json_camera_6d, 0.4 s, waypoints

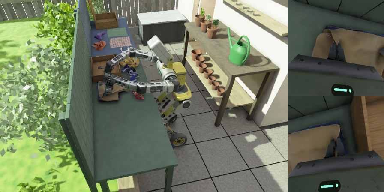R -405 -150 2076, -40 72 56, -20 -67 71, 8. L -364 -19 1919, -41 64 65, -12 -74 66, 5. Base. Camera 2112, -3 -75 -66
{"right": {"position": [-0.405, -0.150, 2.076], "rotation": [-0.893, -0.173, -0.416, -0.203, -0.670, 0.714], "gripper": 0.008}, "left": {"position": [-0.364, -0.019, 1.919], "rotation": [-0.904, -0.194, -0.382, -0.118, -0.744, 0.657], "gripper": 0.005}, "base": [0.000, 0.000, 0.000]}

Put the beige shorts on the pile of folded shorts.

{"right": {"position": [-0.422, -0.157, 2.067], "rotation": [-0.875, -0.205, -0.438, -0.200, -0.670, 0.715], "gripper": 0.007}, "left": {"position": [-0.380, -0.021, 1.909], "rotation": [-0.895, -0.213, -0.393, -0.114, -0.741, 0.661], "gripper": 0.006}, "base": [0.000, 0.000, 0.000]}
